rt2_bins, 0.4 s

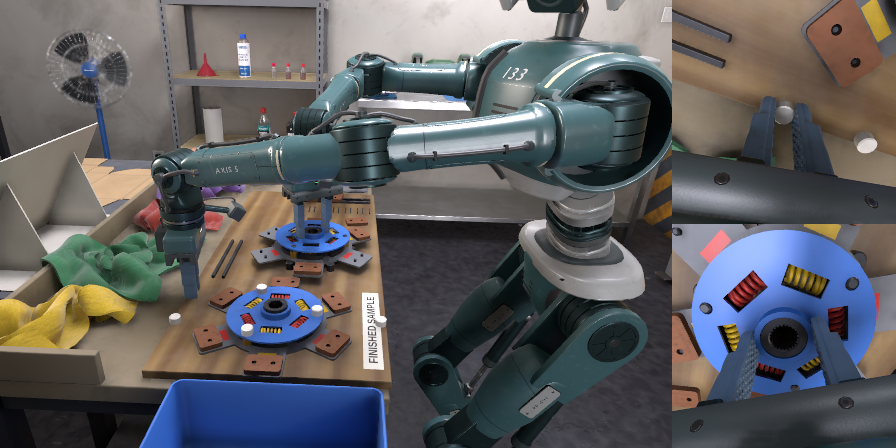R 450 0 68, 0 0 -100, 83 56 0, 46. L 641 177 28, 0 0 -100, -17 99 0, 16. Base. Camera 366 847 455, 4 -91 -40, -100 -5 2

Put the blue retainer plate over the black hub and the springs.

0 128 129 124 128 128 128 174 128 128 128 128 128 128 255 128 128 128
